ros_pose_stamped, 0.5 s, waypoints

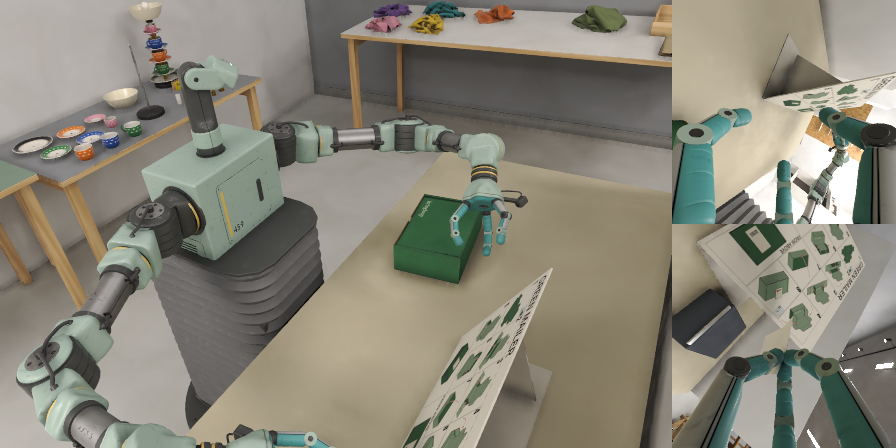R 640 -452 230, 72 59 -36, 29 22 93, 0, tips 0 -9 147, 6 4 147, -7 4 147. L 624 181 165, 28 -78 -55, 78 -15 61, 84, tips 0 52 146, 43 -25 146, -42 -24 146. Base. Camera 873 -719 878, -47 66 -58, 84 53 -8
right_pose: {position: {x: 0.6405, y: -0.4516, z: 0.2297}, orientation: {x: 0.357, y: 0.745, z: 0.511, w: 0.237}}
right_gripper: {position: 0.0000}
right_thumb: {thumb_x: 0.0000, thumb_y: -0.0086, thumb_z: 0.1473}
right_index: {index_x: 0.0058, index_y: 0.0042, index_z: 0.1467}
right_middle: {middle_x: -0.0067, middle_y: 0.0045, middle_z: 0.1467}
left_pose: {position: {x: 0.6243, y: 0.1812, z: 0.1646}, orientation: {x: 0.753, y: 0.458, z: -0.097, w: 0.462}}
left_gripper: {position: 0.0840}
left_thumb: {thumb_x: 0.0000, thumb_y: 0.0523, thumb_z: 0.1464}
left_index: {index_x: 0.0427, index_y: -0.0246, index_z: 0.1465}
left_middle: {middle_x: -0.0419, middle_y: -0.0242, middle_z: 0.1464}
base: {forward: 0.0000, left: 0.0000, turn_left: 0.000}

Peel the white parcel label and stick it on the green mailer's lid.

right_pose: {position: {x: 0.6091, y: -0.3987, z: 0.2967}, orientation: {x: 0.322, y: 0.768, z: 0.517, w: 0.198}}
right_thumb: {thumb_x: 0.0000, thumb_y: -0.0032, thumb_z: 0.1448}
right_index: {index_x: 0.0006, index_y: 0.0003, index_z: 0.1437}
right_middle: {middle_x: -0.0014, middle_y: 0.0006, middle_z: 0.1437}
left_pose: {position: {x: 0.6167, y: 0.1848, z: 0.1636}, orientation: {x: 0.675, y: 0.638, z: -0.048, w: 0.367}}
left_gripper: {position: 0.0674}
left_thumb: {thumb_x: 0.0000, thumb_y: 0.0427, thumb_z: 0.1464}
left_index: {index_x: 0.0353, index_y: -0.0204, index_z: 0.1465}
left_middle: {middle_x: -0.0347, middle_y: -0.0200, middle_z: 0.1464}
